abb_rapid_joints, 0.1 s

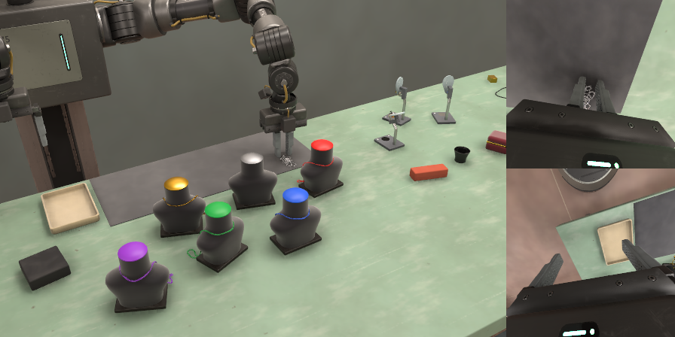R joints 143 3 -134 114 -34 34 -163, 448 -82 153, 0 0 -100, 0 100 0, 110. L joints 113 58 -127 83 -75 14 108, 514 536 12, 0 0 -100, 9 100 0, 20. Torso joints 643. Camera 1556 20 684, -79 32 -53, 40 92 -3
T_ROB_R: MoveAbsJ [143.0,3.1,-134.4,114.2,-34.1,34.4,-162.7], vmax, fine, tool0;
T_ROB_R: g_MoveTo 110.0;
T_ROB_L: MoveAbsJ [113.0,57.6,-126.5,83.0,-74.7,14.0,108.3], vmax, fine, tool0;
T_ROB_L: g_MoveTo 19.7;
Set_torso [643.4];

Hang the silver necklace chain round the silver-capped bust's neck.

T_ROB_R: MoveAbsJ [143.0,3.1,-134.4,114.1,-34.1,34.5,-162.7], vmax, fine, tool0;
T_ROB_L: MoveAbsJ [112.9,57.7,-126.5,83.0,-74.7,14.0,108.4], vmax, fine, tool0;
T_ROB_L: g_MoveTo 1.9;
